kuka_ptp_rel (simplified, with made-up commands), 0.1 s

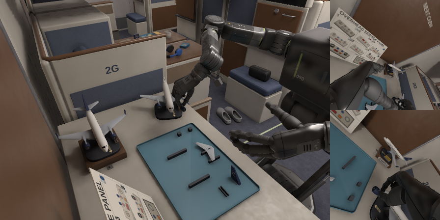R joints 107 42 -105 103 -122 77 -114, 557 -215 148, 2 -22 -98, 100 -6 3, 0, tips 22 41 124, 22 56 124, 6 40 64, -11 48 117, -20 38 54. L joints 63 35 -13 87 81 -76 78, 592 194 366, 7 -98 -16, -93 -13 34, 96, tips 15 12 123, 21 -106 124, 4 -106 125, -13 -107 122, -28 -104 102. Torso joints 280. Base. Camera 928 464 694, -31 -73 -60, -91 41 -3

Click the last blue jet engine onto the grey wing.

R: PTP_REL {A1 -0.60, A2 3.44, A3 -0.26, A4 1.95, A5 -1.14, A6 -0.74, A7 1.12}
